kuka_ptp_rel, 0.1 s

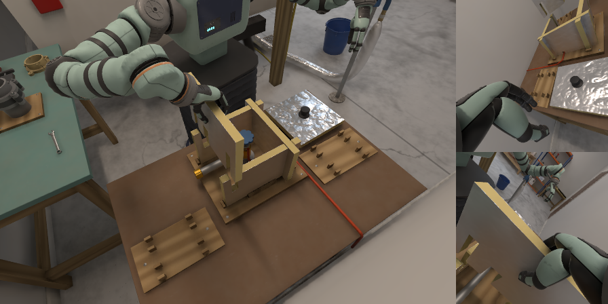R joints 54 83 -26 102 151 -99 -17, 444 -293 312, -1 1 -100, 15 99 0, 17, tips 12 25 104, 18 55 106, 2 55 106. L joints 27 59 8 119 117 -111 28, 438 302 251, 0 0 -100, -71 71 0, 36, tips 13 -15 105, 17 -64 106, 3 -64 105. Torso joints 238. Base. Camera 800 -486 725, -49 32 -81, 62 79 -6

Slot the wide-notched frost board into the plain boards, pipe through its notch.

R: PTP_REL {A1 -1.41, A2 0.11, A3 0.87, A4 0.11, A5 -0.05, A6 0.91, A7 -1.17}
R: GRIP(1.9)
L: GRIP(36.6)
